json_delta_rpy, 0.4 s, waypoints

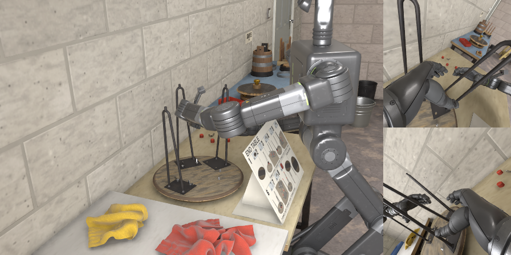R 297 -284 146, 64 77 3, 77 -64 5, 87, tips 15 -4 124, 21 98 125, 4 98 125, -13 98 121, -28 99 105. L 379 -193 217, -72 -33 -61, -48 87 9, 85, tips 15 3 125, 21 -97 125, 4 -97 125, -13 -97 122, -28 -98 106. Base. Camera 381 1360 818, 5 -93 -37, -100 -4 -4

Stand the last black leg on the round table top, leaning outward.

{"right": {"position": {"x": -3.5, "y": -23.0, "z": 9.6}, "rotation": {"roll": 0.0, "pitch": 0.2, "yaw": -0.1}, "thumb": {"thumb_x": -0.2, "thumb_y": -0.7, "thumb_z": 0.0}, "index": {"index_x": -0.1, "index_y": -0.3, "index_z": -0.1}, "middle": {"middle_x": 0.1, "middle_y": -0.9, "middle_z": -0.1}, "ring": {"ring_x": 0.0, "ring_y": 0.2, "ring_z": 0.0}, "little": {"little_x": -0.2, "little_y": 0.6, "little_z": -0.3}}, "left": {"position": {"x": 0.8, "y": 0.0, "z": -0.6}, "grip": 0.87, "thumb": {"thumb_x": 0.1, "thumb_y": 0.0, "thumb_z": 0.0}, "index": {"index_x": -0.1, "index_y": 0.6, "index_z": 0.0}, "middle": {"middle_x": 0.0, "middle_y": 0.3, "middle_z": 0.0}, "ring": {"ring_x": 0.0, "ring_y": -0.2, "ring_z": 0.0}, "little": {"little_x": -0.1, "little_y": 0.1, "little_z": 0.0}}, "base": {"forward": -0.1, "left": 0.4, "turn_left": 0.0}}
